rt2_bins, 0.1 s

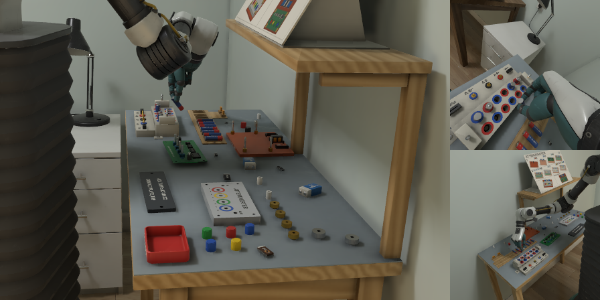R 430 -340 89, -8 9 -99, 83 56 -2, 2, tips 15 35 124, 16 59 126, 7 45 63, -10 42 57, -22 41 51. Base. Camera -1236 -644 474, 95 9 -31, 10 -99 4

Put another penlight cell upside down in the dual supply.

0 123 135 131 151 144 139 255 128 128 128 128 128 128 128 128 128 128 129 127 128 128 128 128 128 128
